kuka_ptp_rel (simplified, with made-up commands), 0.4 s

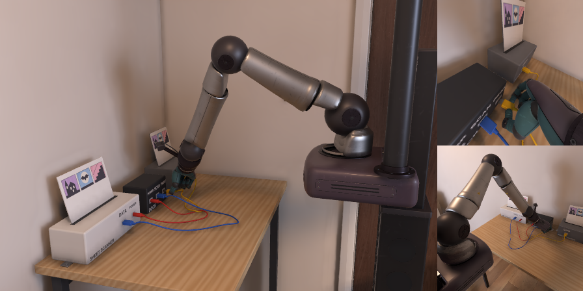R joints -16 63 -25 94 97 -11 -6, 637 -97 32, 36 13 -92, 25 -97 -4, 6, tips 18 32 107, 18 60 109, 7 46 62, -10 44 55, -22 42 51. Torso joints 720. Base. Camera 8 1177 551, 33 -91 -24, -94 -33 -1

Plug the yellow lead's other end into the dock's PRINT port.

PTP_REL {A1 3.10, A2 -0.54, A3 4.20, A4 -1.60, A5 5.15, A6 -3.77, A7 -5.62}
GRIP(0.0)
